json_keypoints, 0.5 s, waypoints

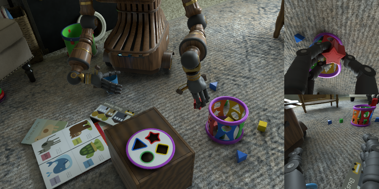R 360 -1 181, -36 90 -24, 93 37 0, 126, tips 0 -75 145, 23 74 147, 0 74 147, -23 74 147. L 483 450 219, 2 24 -97, -78 -61 -16, 28, tips 0 27 145, 23 -10 148, 0 -19 147, -23 -6 147. Camera 1370 489 1070, -70 -25 -67, -27 96 -8
{"right": {"points": [403.1, -109.4, 209.2, 292.2, -28.2, 180.6, 427.9, 25.9, 180.7], "thumb": [0.0, -75.3, 145.1], "index": [23.0, 73.7, 146.7], "middle": [0.0, 73.7, 146.7], "ring": [-23.0, 73.7, 146.7]}, "left": {"points": [481.2, 421.1, 335.7, 464.3, 435.0, 215.3, 501.9, 464.3, 223.1], "thumb": [0.0, 26.6, 145.5], "index": [23.0, -9.8, 147.9], "middle": [0.0, -19.4, 146.6], "ring": [-23.0, -6.1, 147.0]}}

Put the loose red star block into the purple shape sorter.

{"right": {"index": [23.0, 73.6, 146.8], "middle": [0.0, 73.6, 146.8], "ring": [-23.0, 73.6, 146.8]}, "left": {"points": [441.3, 515.9, 340.9, 440.0, 522.7, 220.3, 454.5, 546.8, 224.8], "thumb": [0.0, 9.3, 140.3], "index": [23.0, 1.0, 142.6], "middle": [0.0, -9.9, 144.2], "ring": [-23.0, 0.5, 143.9]}}
